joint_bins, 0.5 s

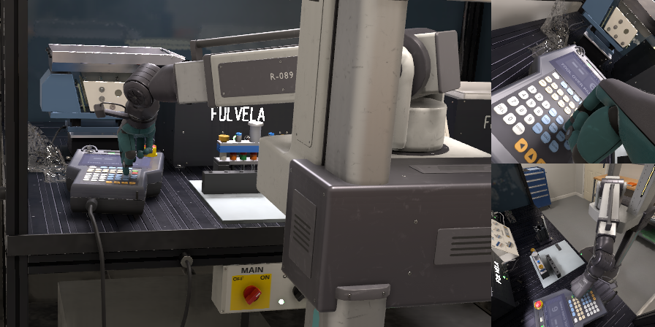R joints -41 79 55 -30 -54 54, 553 361 71, 0 -1 -100, 100 -1 0, 0, tips 21 45 80, 18 49 119, 6 36 87, -9 31 78, -20 32 71. Torso joints 673. Base. Camera -1124 626 509, 93 -29 -23, -28 -96 6

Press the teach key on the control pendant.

128 131 126 129 125 126 0 128 128 128 128 128 128 128 128 128 128 128 128 128 128 128 128 128 128 128
